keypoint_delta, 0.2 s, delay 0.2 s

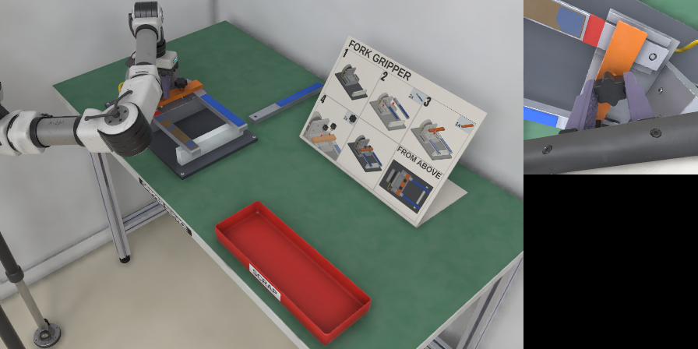R -275 852 1245, 0 100 0, -97 0 26, 31. Base. Camera 949, 0 68 73, 100 0 0

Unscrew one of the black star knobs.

R500500499513500495487500505 B500500500
